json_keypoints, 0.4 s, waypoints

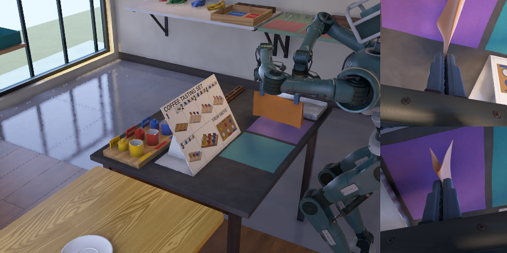R 312 106 160, 0 -1 -100, -1 100 -1, 2. L 482 100 161, -1 1 -100, -1 100 1, 2. Base. Camera -265 1910 1007, 47 -74 -47, -84 -54 0
{"right": {"points": [312.2, 106.5, 280.1, 312.5, 94.5, 160.2, 312.2, 116.6, 160.0]}, "left": {"points": [483.6, 98.1, 280.9, 481.8, 110.5, 161.1, 481.9, 88.5, 160.8]}, "base": [0.0, 0.0, 0.000]}

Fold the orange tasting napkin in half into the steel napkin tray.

{"right": {"points": [311.1, 106.6, 280.1, 312.5, 93.2, 160.2, 312.2, 118.2, 160.0]}, "left": {"points": [483.1, 98.6, 281.0, 481.2, 112.2, 161.1, 481.4, 87.7, 160.8]}, "base": [0.0, -7.4, 0.000]}
